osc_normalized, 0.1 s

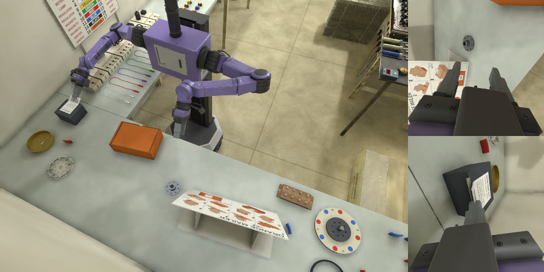R 503 -461 94, 86 7 -50, 50 4 87, 0. L 489 266 182, 66 12 -74, -73 -14 -67, 57. Base. Camera 930 673 1105, -45 -27 -85, -47 88 -3

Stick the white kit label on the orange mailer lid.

[0.000, 0.000, 0.000, 0.000, 0.000, 0.000, 1.00, 0.000, 0.000, 0.000, 0.000, 0.000, 0.000, -0.21, 0.000, 0.000, 0.000]
